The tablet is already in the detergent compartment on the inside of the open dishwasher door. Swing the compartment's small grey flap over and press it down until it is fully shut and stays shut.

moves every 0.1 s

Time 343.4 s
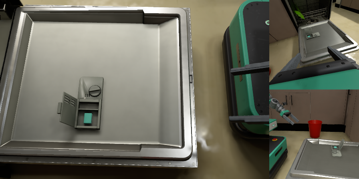C570 R562657308423563513512495599110e636538333

R500500500500500500460
R493501501498501500460
R483502501495503500460
R468503502490506499460
R455505503486508498460
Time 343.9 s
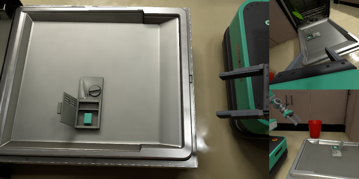C570 R552658308425565511519504598086e633538334

R446505504484510499460
R443506504483510499460
R442506504483510499460
R442505504484510499460
R442506504485511499460
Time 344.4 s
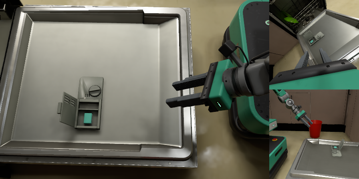C570 R523662309429570506537530588041e619541333

R441507504485511499460
R443509504485511499464
R443509503484511499500
R443510503485512499500
R443510504485512499500
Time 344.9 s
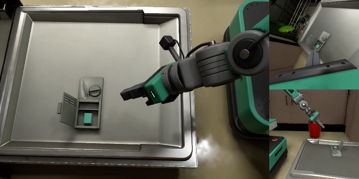C570 R493667310432573502555549567000e600549332

R443512503485512499500
R443514503485513499500
R444517502485513499500
R445518502486513499500
R446520502486514499500
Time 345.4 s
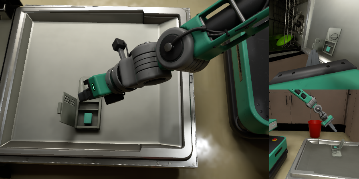C570 R464675311435576499570561538000e581566333

R448522502486514500500
R450526502486514500500
R453528500486514500500
R462526500489512500500
R474520499492508501500
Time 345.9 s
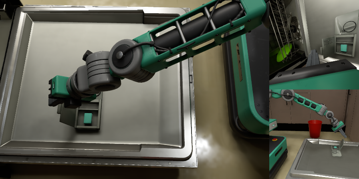C570 R441688312436577498576564507000e567594333

R485512499495505501500
hold
hold
hold
R500501500
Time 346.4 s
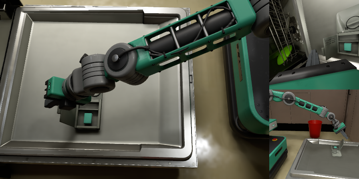C570 R438690311435576498576565503000e565602333

hold
R499502500
R497506500
R494511500
R493513500
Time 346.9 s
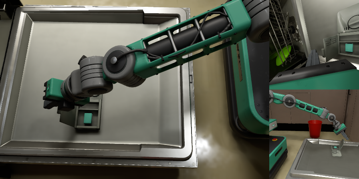C570 R437693311436576498576564503000e565606333

R496514500
R501513500500500501500
R505509499
R512502498
R518495499
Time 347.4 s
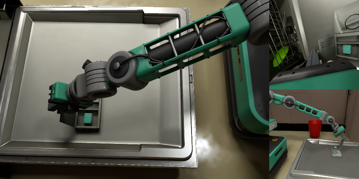C570 R438698311435576498576565503000e565608333

R524492499
R529495499500500498500
R532500498
R533505498500500498500
R534511498
